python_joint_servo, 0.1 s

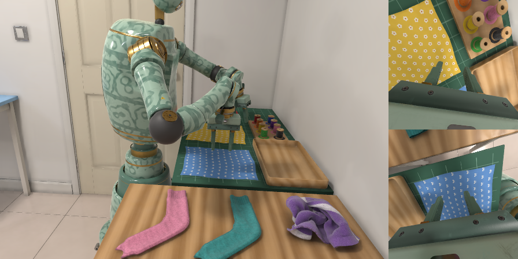R joints 35 58 -39 134 111 -131 16, 343 -268 107, 0 0 -100, -100 0 0, 50. L joints 69 21 -77 110 97 -133 1, 448 69 104, 26 12 -96, 77 -62 13, 50. Torso joints 310. Base. Camera 270 -1186 521, -3 93 -36, 100 5 4
right.servo_j([0.619, 1.014, -0.687, 2.346, 1.943, -2.278, 0.284])
right.gripper.move(0.050)
left.servo_j([1.196, 0.363, -1.349, 1.919, 1.687, -2.314, 0.020])
left.gripper.move(0.050)
torso.move(0.310)
base.move(0.000, 0.000, 0.000)

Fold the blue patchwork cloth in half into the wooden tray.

right.servo_j([0.574, 0.998, -0.655, 2.334, 1.917, -2.284, 0.261])
left.servo_j([1.227, 0.305, -1.382, 1.886, 1.767, -2.310, 0.205])
